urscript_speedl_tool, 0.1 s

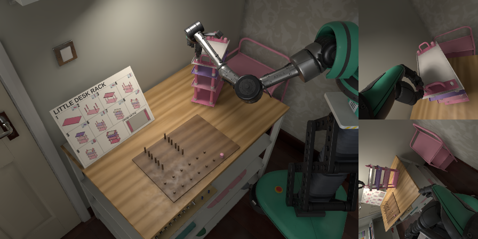R 773 898 1158, -86 13 -50, -26 72 64, 96, tips 15 -12 123, 21 106 124, 4 106 125, -13 107 122, -28 104 102. L 78 842 1190, 0 100 5, -11 5 -99, 9, tips 15 -35 124, 24 -56 125, 7 -61 125, -10 -42 56, -22 -41 51. Base. Camera 1152, -1 74 68, 100 1 0

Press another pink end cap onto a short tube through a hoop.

speedl(in_tool([0.000, 0.000, 0.000, 0.00, 0.00, 0.00]), a=5) # right
rq_move(0) # right
set_thumb([0.000, 0.000, 0.000]) # right
set_index([0.000, 0.000, 0.000]) # right
set_middle([0.000, 0.000, 0.000]) # right
set_ring([0.000, 0.000, 0.000]) # right
set_little([0.000, 0.000, 0.000]) # right
speedl(in_tool([-0.001, 0.004, 0.017, 0.09, -0.01, 0.00]), a=5) # left
rq_move(255) # left
set_thumb([0.000, 0.000, 0.000]) # left
set_index([0.000, 0.000, 0.000]) # left
set_middle([0.000, 0.000, 0.000]) # left
set_ring([0.000, 0.000, 0.000]) # left
set_little([0.000, 0.000, 0.000]) # left
set_base([0.000, 0.000, 0.00])
